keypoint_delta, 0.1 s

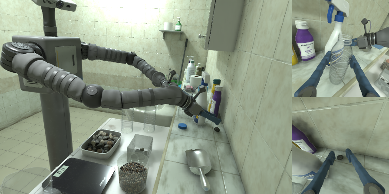R 347 358 786, 87 48 14, 16 0 -99, 38. L 238 322 945, 57 23 -79, -81 -1 -59, 61. Camera 430, 2 32 95, 100 -6 0

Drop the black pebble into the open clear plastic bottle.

R506511504503501495501500495 L500500500503500503496500497
